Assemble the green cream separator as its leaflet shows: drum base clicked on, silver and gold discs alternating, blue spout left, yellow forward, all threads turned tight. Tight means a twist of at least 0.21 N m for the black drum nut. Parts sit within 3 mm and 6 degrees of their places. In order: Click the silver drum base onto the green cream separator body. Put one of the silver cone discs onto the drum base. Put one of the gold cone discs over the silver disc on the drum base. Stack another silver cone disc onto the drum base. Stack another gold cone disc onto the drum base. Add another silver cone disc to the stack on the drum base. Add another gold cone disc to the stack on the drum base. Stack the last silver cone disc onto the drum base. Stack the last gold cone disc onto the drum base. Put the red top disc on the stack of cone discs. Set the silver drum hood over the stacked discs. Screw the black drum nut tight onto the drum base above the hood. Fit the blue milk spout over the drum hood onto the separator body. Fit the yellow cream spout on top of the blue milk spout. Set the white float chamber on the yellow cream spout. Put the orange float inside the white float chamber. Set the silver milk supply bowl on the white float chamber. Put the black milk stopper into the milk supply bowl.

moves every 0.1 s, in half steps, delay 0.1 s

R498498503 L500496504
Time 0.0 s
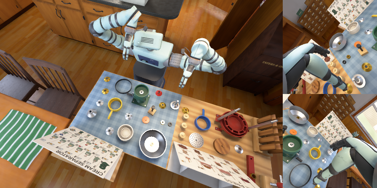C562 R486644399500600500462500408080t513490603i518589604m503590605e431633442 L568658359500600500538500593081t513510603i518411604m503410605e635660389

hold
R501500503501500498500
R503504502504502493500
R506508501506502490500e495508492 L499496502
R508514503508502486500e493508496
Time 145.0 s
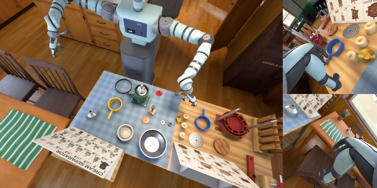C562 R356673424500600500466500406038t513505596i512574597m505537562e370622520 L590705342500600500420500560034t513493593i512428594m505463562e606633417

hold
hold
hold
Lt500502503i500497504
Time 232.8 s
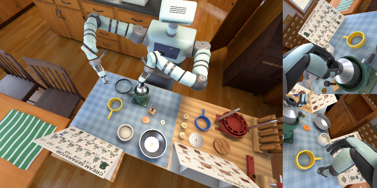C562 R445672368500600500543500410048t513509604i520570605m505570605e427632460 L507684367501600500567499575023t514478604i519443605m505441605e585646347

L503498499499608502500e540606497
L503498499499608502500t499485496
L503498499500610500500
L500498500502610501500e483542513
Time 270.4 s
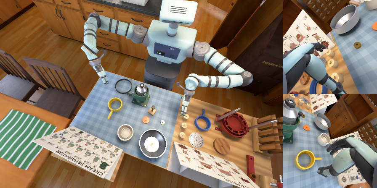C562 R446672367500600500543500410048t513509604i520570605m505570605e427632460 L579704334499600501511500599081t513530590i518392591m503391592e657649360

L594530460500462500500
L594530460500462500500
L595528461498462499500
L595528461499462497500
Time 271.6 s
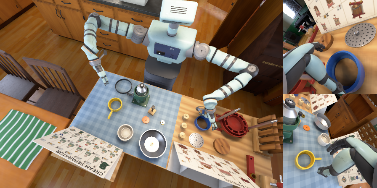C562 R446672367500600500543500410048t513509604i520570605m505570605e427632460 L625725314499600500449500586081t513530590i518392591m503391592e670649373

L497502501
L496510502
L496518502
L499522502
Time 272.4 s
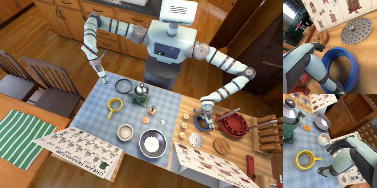C562 R446672367500600500543500410048t513509604i520570605m505570605e427632460 L625733314500600500449500586081t513530590i518392591m503391592e669654371

L502508501
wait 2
L501496503
hold
Lt500496504i500504504m500504504
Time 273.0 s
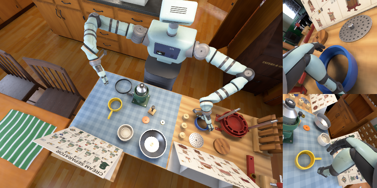C562 R446672367500600500543500410048t513509604i520570605m505570605e427632460 L625735314500600500449500586081t513530590i518392591m503391592e668655370

hold
Li500505504m500505504
Lt500498502i500507505m500506504
Lt500498502i500507505m500506504
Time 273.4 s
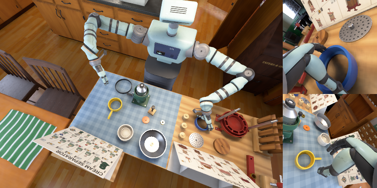C562 R446672367500600500543500410048t513509604i520570605m505570605e427632460 L625735314500600500449500586081t513526594i517396595m503396596e668655370

Lt500497501i500506504m500505503
Lt500501498i500501500m500505503
Lt500500499i500504502m500501500
Lt500492505i500509504m500502501
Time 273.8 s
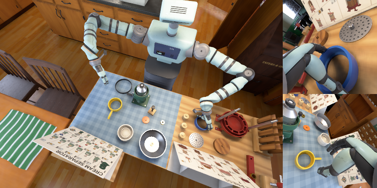C562 R446672367500600500543500410048t513509604i520570605m505570605e427632460 L625735314500600499449501586081t513527593i518400598m504401600e668655370

Lt500482509i500514506m500505501
Lt501476511i500518506m500508502
Lt501477509
Lt501477508i499520506m500509502
Lm500510502
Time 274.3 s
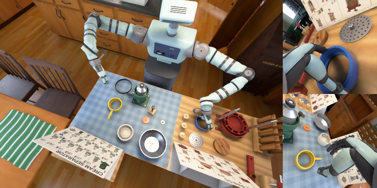C562 R446672368500600500543500410048t513509604i520570605m505570605e427632460 L625734314500600500449500586081t513522597i518402599m503402600e668655370

hold
hold
L502492501
L502484501
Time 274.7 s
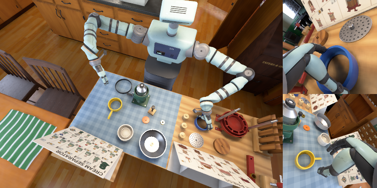C562 R446672367500600500543500410048t513509604i520570605m505570605e427632460 L625734314500600500449500586081t514522597i518402599m503402600e668655370

L499472502
L495460504500502500500
L482444510500512500500t498479507m501510502
L465432518500524500500
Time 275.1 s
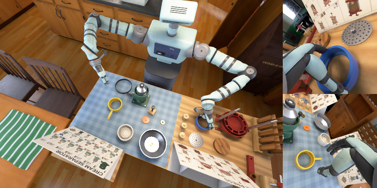C562 R446672367500600500543500410048t513509604i520570605m505570605e427632460 L624728314500600500450500587081t514521597i518402599m503402600e669652371

L445428527500530500500
L432432533500532500500
L423440537500532500500
L416448540502532501500
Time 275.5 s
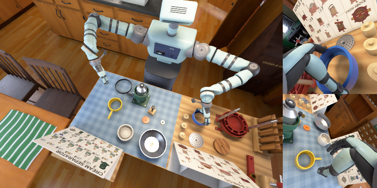C562 R446672367500600500543500410048t513509604i520570605m505570605e427632460 L611713320500600499471501596081t512522598i518402599m504402600e670647373

L415452539502532501500e475496468
L412456539500532500500
L413456540500534500500
L413454540502534501500t501480507i498521506
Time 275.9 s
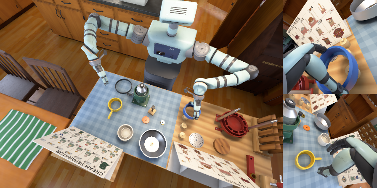C562 R446672367500600500543500410048t513509604i520570605m505570605e427632460 L592704328500600499495501600081t512521598i518402599m504402600e665646367

L413454540502532501500
L413454540500532500500
L415454541500532500500
L415456541502532501500
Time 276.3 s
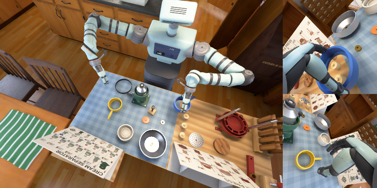C562 R446672367500600500543500410048t513509604i520570605m505570605e427632460 L573694337501600500520500598081t514522597i518403600m503402600e654646358

L413456540501534503500
L413454540501534503500
L415454541500532500500
L415456541500532500500t499480507
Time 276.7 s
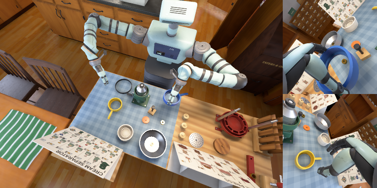C562 R445672367500600500543500410048t513509604i520570605m505570605e427632460 L554685346500600500544500590081t514522597i518403600m503402600e639643350

L415456541501532503500
L416454540501532503500
L416454540499534502500
L415458541502534501500
